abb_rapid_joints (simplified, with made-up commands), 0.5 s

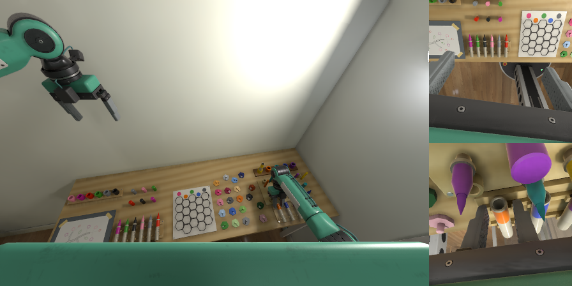R joints 14 24 -23 68 28 -105 1, 420 -362 24, -51 -9 -86, 17 -99 0, 31. L joints 119 67 -104 112 105 -97 45, 502 366 599, 0 0 -100, 0 -100 0, 110. Torso joints 923. Base. Head 0 49. Camera 133 1 902, 65 0 -76, 0 -100 0
T_ROB_R: MoveAbsJ [13.7,23.5,-23.0,68.3,28.2,-105.2,1.3], v10, fine, tool0;
T_ROB_R: g_MoveTo 30.7;
T_ROB_L: MoveAbsJ [119.1,67.0,-104.2,112.3,105.2,-97.5,45.0], v10, fine, tool0;
T_ROB_L: g_MoveTo 110.0;
Set_torso [922.8];
Set_base [0.0,0.0,0.0];
Set_head [-0.1,49.3];

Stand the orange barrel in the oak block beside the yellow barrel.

T_ROB_R: MoveAbsJ [13.5,23.8,-22.6,69.1,28.7,-105.7,1.1], v10, fine, tool0;
T_ROB_R: g_MoveTo 11.8;
Set_base [0.0,-0.1,0.0];
